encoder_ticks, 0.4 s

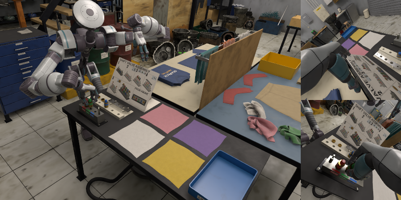R joints 94 45 -39 92 104 -101 -62, 722 -236 120, 2 4 -100, -29 96 3, 19, tips 22 38 153, 30 76 154, 6 79 155. L joints 138 57 -68 125 79 -98 64, 637 193 343, 0 0 -100, -100 0 0, 119, tips 22 14 152, 30 -130 154, 6 -130 154. Torso joints 288. Base. Camera 1962 -605 941, -69 48 -53, 54 84 5
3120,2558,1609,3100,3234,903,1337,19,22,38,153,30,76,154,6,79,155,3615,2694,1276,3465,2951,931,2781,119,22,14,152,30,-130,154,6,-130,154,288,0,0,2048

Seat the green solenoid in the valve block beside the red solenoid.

3114,2558,1609,3101,3231,907,1332,4,23,53,148,29,67,152,6,71,152,3615,2694,1276,3466,2951,931,2781,119,22,14,152,30,-130,154,6,-130,154,288,0,0,2048
